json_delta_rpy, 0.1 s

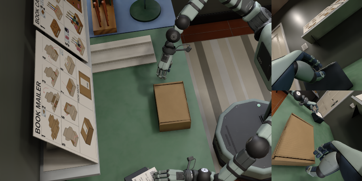R 559 -128 143, 0 2 -100, 67 74 1, 36, tips 13 15 104, 18 64 105, 3 63 105, -11 64 102. L 721 342 78, 86 -27 -44, -48 -13 -87, 11, tips 13 -27 105, 17 -49 106, 4 -51 106, -11 -52 102. Base. Camera 833 936 1653, -6 -55 -83, -98 21 -7

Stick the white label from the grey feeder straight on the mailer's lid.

{"left": {"grip": 0.02, "thumb": {"thumb_x": 0.0, "thumb_y": -1.7, "thumb_z": 0.0}, "index": {"index_x": 0.0, "index_y": 1.8, "index_z": 0.1}, "middle": {"middle_x": 0.0, "middle_y": 2.1, "middle_z": 0.0}, "ring": {"ring_x": 0.0, "ring_y": 1.5, "ring_z": 0.0}}}
